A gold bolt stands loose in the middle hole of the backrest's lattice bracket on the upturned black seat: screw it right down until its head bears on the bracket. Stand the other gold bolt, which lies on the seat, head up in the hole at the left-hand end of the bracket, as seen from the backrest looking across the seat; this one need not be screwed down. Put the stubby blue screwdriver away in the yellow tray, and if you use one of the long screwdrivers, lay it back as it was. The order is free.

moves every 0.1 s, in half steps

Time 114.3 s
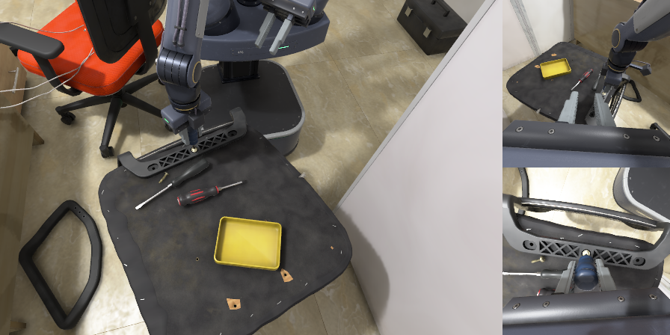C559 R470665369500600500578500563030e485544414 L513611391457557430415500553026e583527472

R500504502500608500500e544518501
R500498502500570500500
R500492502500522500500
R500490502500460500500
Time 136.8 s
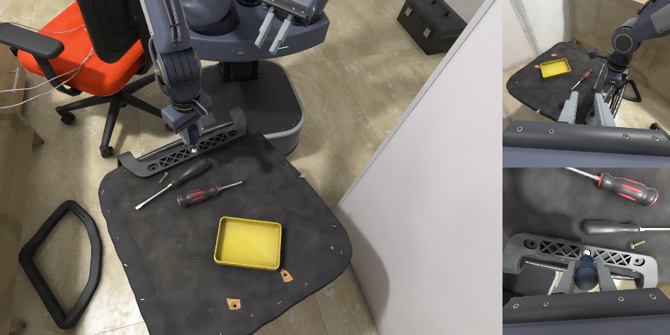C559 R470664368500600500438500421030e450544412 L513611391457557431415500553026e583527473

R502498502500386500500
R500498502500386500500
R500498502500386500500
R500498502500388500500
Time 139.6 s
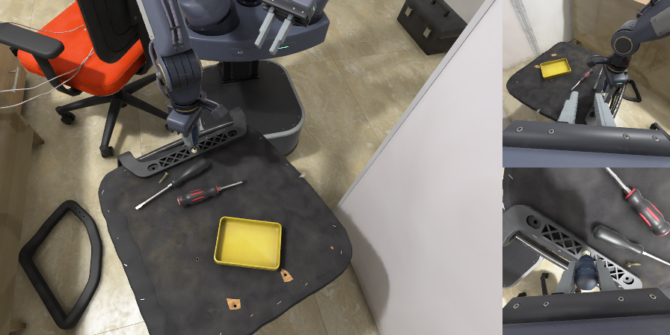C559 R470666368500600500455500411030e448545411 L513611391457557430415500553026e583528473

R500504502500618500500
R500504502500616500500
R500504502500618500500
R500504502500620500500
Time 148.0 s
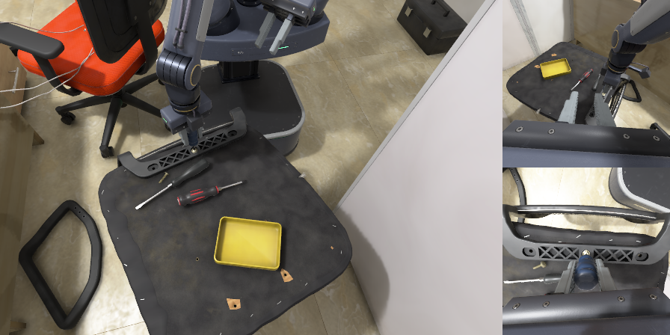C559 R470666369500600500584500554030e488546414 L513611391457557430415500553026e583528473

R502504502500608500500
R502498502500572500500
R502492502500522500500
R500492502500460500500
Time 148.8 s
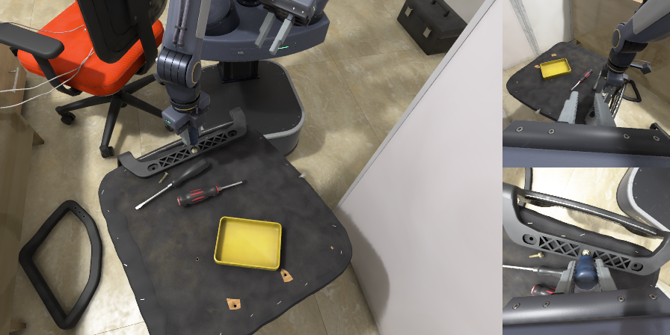C559 R470665369500600500554500584030e486544414 L513611391457557430415500553026e583527473

R500498500500384500500
R500498500500386500500
R500498502500388500500
R500498500500388500500
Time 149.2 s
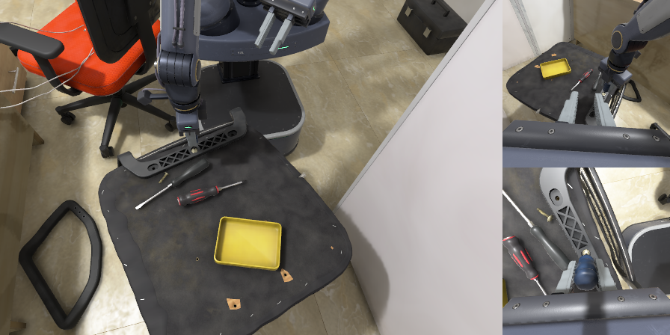C559 R470665369500600500473500596030e475542413 L513611391457557431415500553026e583528473

R500498500500386500500
R500498500500386500500
R502498500500386500500
R502498500500384500500
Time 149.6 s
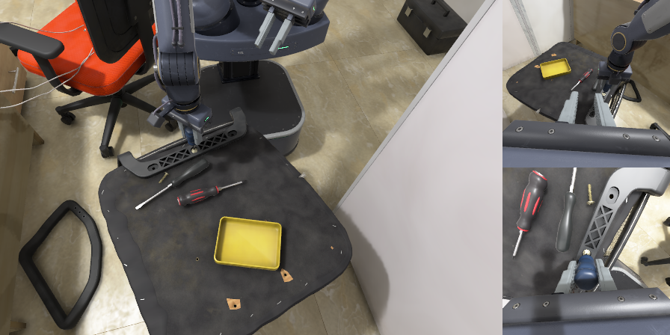C559 R470665368500600500410500544030e465542413 L513611391457557431415500553026e583528473

R500498502500388500500
R500498502500388500500
R502498502500388500500
R502500502500384500500
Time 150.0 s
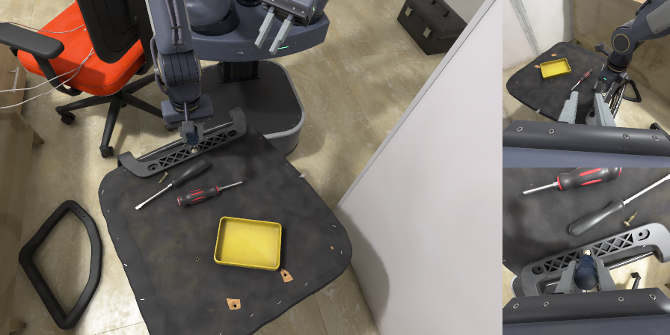C559 R470665368500600500407500463030e457542412 L513611391457557431415500553026e583528473

R500498502500386500500
R500498502500386500500
R502498502500386500500
R502500502500388500500
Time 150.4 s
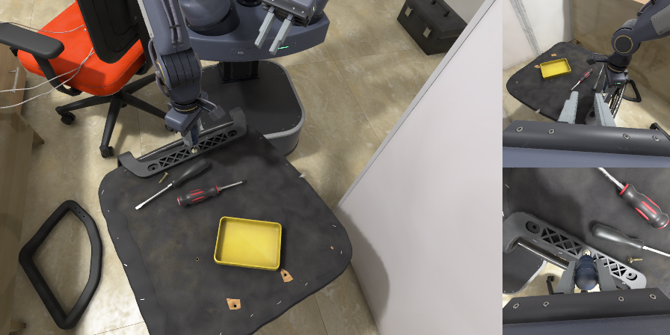C559 R470665369500600500466500406030e449544411 L513611391457557431415500553026e583528473

R500498502500386500500
R500498502498388500500
R500498502498386500500
R500500502500384500500
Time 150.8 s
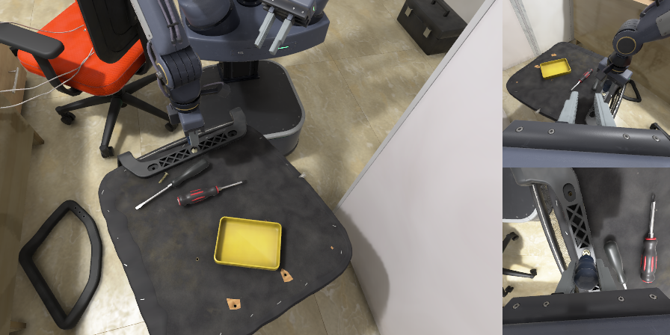C559 R470665369500600500547500411030e441547411 L513611391457557431415500553026e583528473

R500500502500386500500
R500498502500386500500
R500498502500386500500
R500498502500388500500
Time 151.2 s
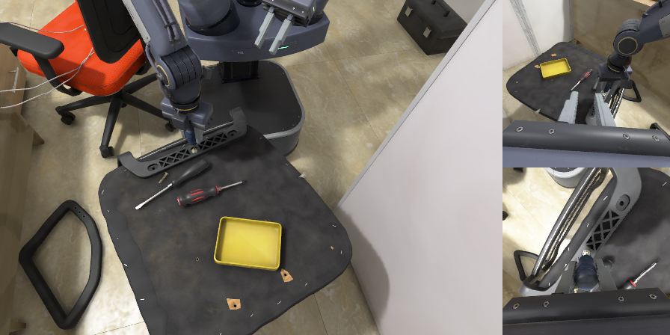C559 R470665369500600500597500476030e435550410 L513611391457557431415500553026e583528473

R500500502500392500500
R500504502500434500500
R502510502500476500500
R500508502
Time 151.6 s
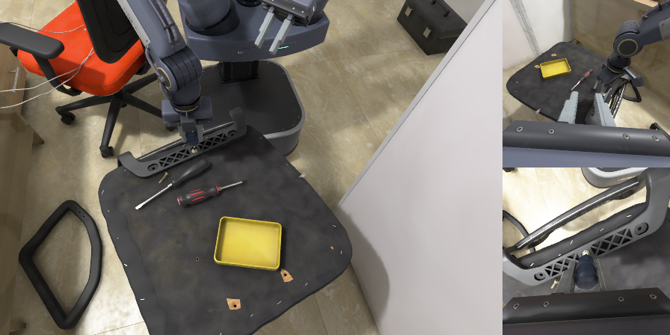C559 R470666369500600500599500516030e431553410 L513611391457557430415500553026e583527473

hold
hold
R500506502500546500500
R502506502500594500500
R502506502500616500500
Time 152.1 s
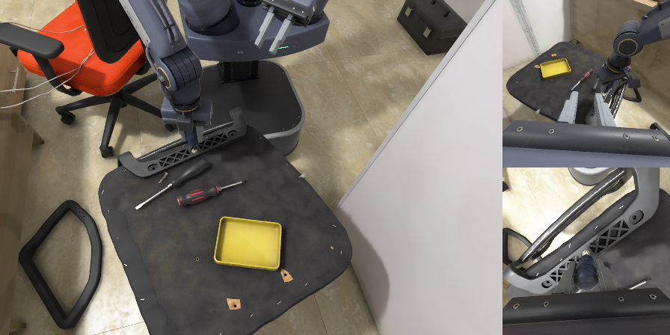C559 R470666369500600500599500484030e434551410 L513611391457557430415500553026e583528472

R502506502500616500500
R502506502500616500500
R500506502500618500500
R500504502500616500500
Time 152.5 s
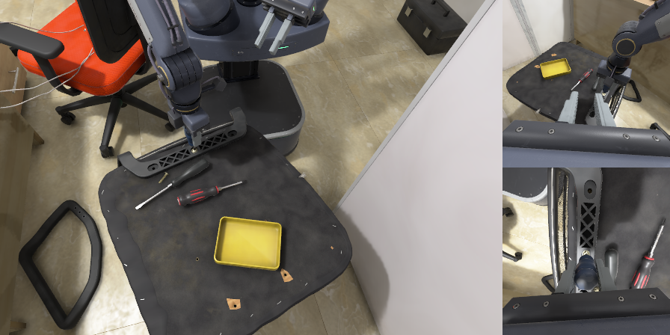C559 R470666369500600500555500416030e440548410 L513611391457557430415500553026e583528472

R500504502500618500500
R500504502500616500500
R500504502500618500500
R500504502500616500500
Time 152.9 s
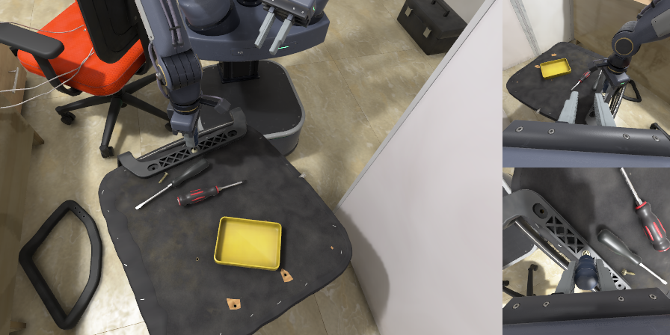C559 R470666368500600500475500403030e447545411 L513611391457557430415500553026e583528473

R500504502500620500500
R500504502500616500500
R500504502500618500500
R500504502500620498500
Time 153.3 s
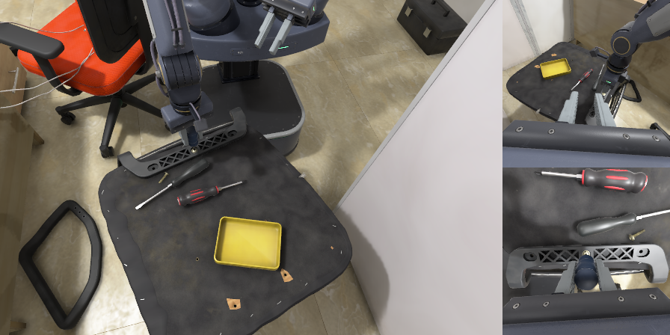C559 R470666368500600500411499454030e455543411 L513611391457557430415500553026e583528473

R500504502500618498500
R500504502500618500500
R500504502500618500500
R500504502500618500500
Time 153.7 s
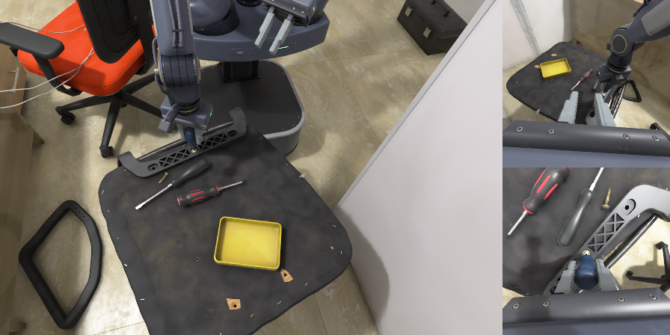C559 R470666368500600500406500535030e463542412 L513611391457557430415500553026e583528473

R500504502500618500500
R500504502500618500500
R502504502498616500500
R502504504498616500500
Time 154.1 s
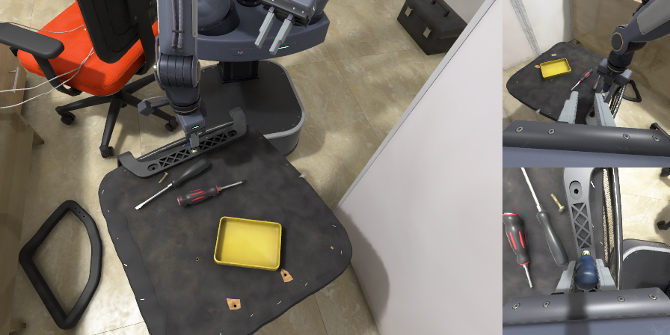C559 R470666368500600500463500593030e473543412 L513611391457557430415500553026e583528473

R502506502500618500500
R500506502500618500500
R502506502500616500500
R502506502498616500500
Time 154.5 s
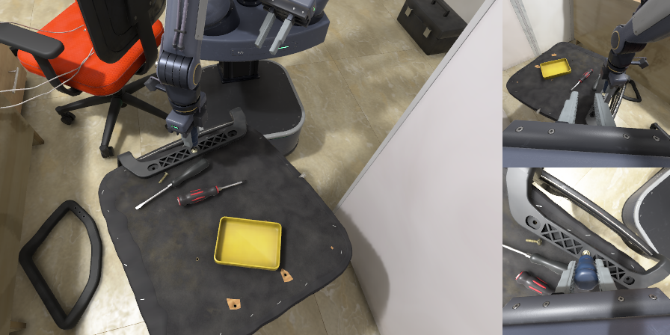C559 R470666369500600500546500589030e483545413 L513611391457557430415500553026e583528473

R502506502498616500500
R502506502500620500500
R502504502500608500500
R502498502500570500500
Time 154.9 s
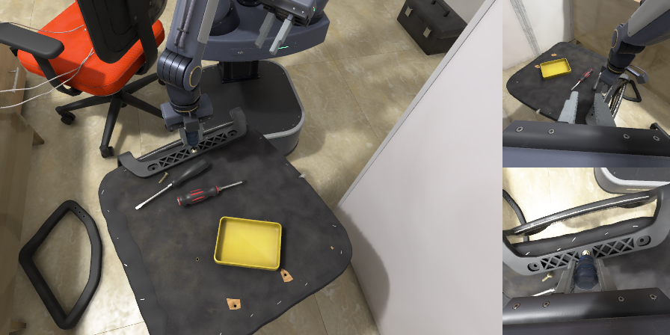C559 R470666369500600500596500528030e494548414 L513611391457557431415500553026e583528473

R500492502500522500500
R498490502500462500500
R500494500498414500500
R500498500500390500500
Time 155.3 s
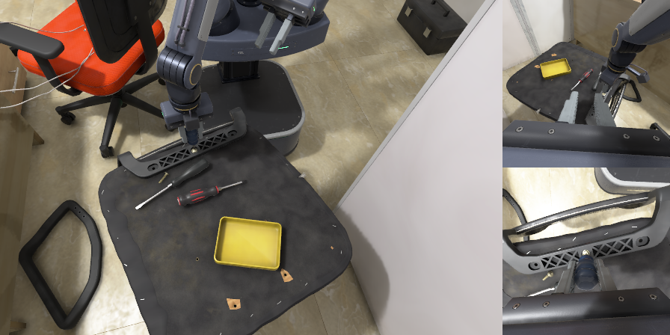C559 R470665369500600500589500547030e491547415 L513611391457557431415500553026e583528473

R498498500500386500500
R498498500500386500500
R500498500500388500500
R500498500500386500500
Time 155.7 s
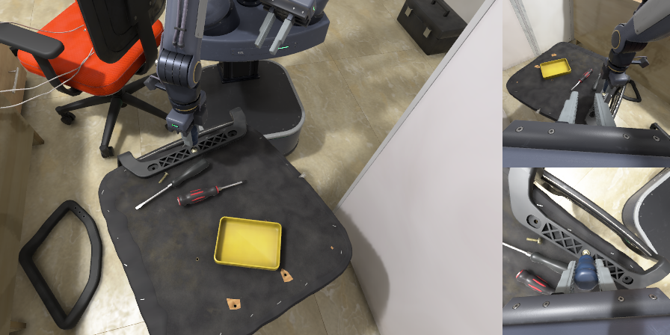C559 R470665369500600500525500597030e481543414 L513611391457557431415500553026e583527473

R500498500500386500500
R500498500500386500500
R502498500500384500500
R502498500500388500500
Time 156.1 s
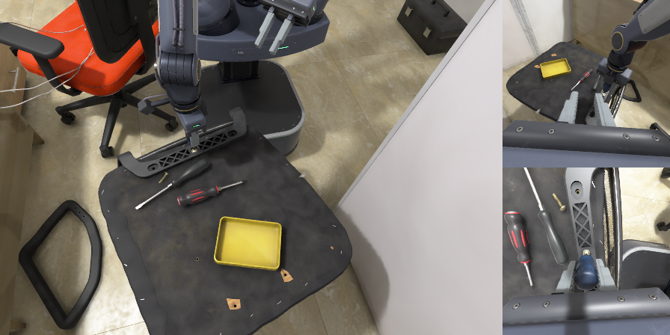C559 R470665368500600500444500583030e471542413 L513611391457557431415500553026e583528473

R500498502500388500500
R500498502500386500500
R500498502500386500500
R502498500500386500500
